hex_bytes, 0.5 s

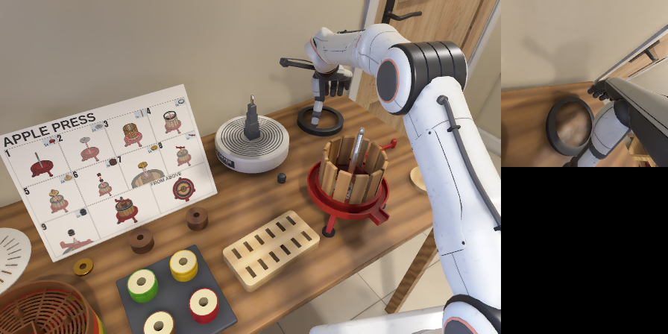R 234 653 969, 7 100 -5, 37 2 93, 136, tips 21 -32 166, 30 165 167, 6 165 167, -18 166 162, -40 162 135. Base. Camera 711, 0 69 72, 100 0 0

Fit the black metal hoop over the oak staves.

805808869800800800000800800800800800800800800800800800800800800800800800800
